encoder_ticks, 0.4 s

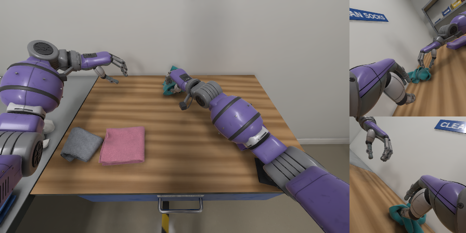R joints 71 19 -45 83 27 -26 14, 680 17 869, 51 34 -79, 66 43 62, 22, tips 15 28 125, 21 66 125, 4 65 126, -12 66 122. L joints 80 30 -11 59 87 -77 -63, 663 221 927, 24 -40 -88, -45 76 -47, 32, tips 15 -23 125, 21 -70 126, 4 -71 125, -13 -71 122. Torso joints 379. Base. Head 0 50. Camera 179 0 1254, 64 0 -77, 0 -100 0
2851,2267,1533,2994,2359,1747,2203,22,15,28,125,21,66,125,4,65,126,-12,66,122,2959,2384,1919,2725,3035,1173,1335,32,15,-23,125,21,-70,126,4,-71,125,-13,-71,122,379,0,0,2048,2047,2616

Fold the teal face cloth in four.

2864,2242,1513,2919,2369,1797,2185,22,15,28,124,21,66,125,4,65,126,-12,66,122,2959,2384,1920,2725,3035,1173,1335,32,15,-23,125,21,-70,126,4,-70,125,-13,-71,122,379,0,0,2048,2047,2614
